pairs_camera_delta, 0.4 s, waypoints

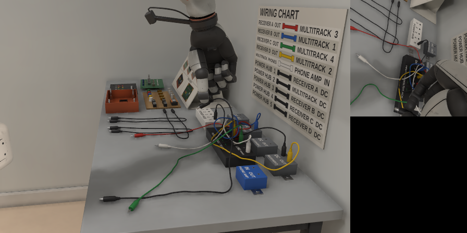R 81 -27 806, 7 100 -5, 30 3 95, 0, tips 25 53 155, 26 79 157, 9 64 89, -14 61 79, -32 59 72. Base. Camera 422, 0 -94 -34

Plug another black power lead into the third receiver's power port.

position x=+98 y=-27 z=+46 rotation rx=-0.1 ry=+12.4 rz=-16.2 grip=+1 thumb thumb_x=+1 thumb_y=+10 thumb_z=-5 index index_x=+2 index_y=-10 index_z=-6 middle middle_x=+0 middle_y=+0 middle_z=+0 ring ring_x=+0 ring_y=+0 ring_z=+0 little little_x=+1 little_y=+0 little_z=+0 | base forward=+0 left=-1 turn_left=+0.0
